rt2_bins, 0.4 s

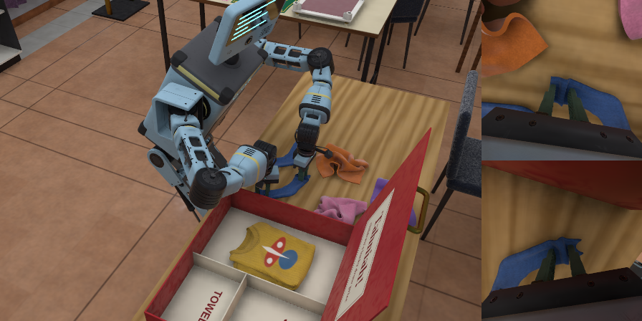R 351 -198 814, 0 1 -100, -88 -47 0, 25. L 456 -42 815, 0 0 -100, -9 -100 0, 24. Base. Camera 785 -1303 2056, -32 67 -67, 90 43 0

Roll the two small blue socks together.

0 128 128 128 129 128 127 227 127 125 127 129 127 128 228 128 128 128
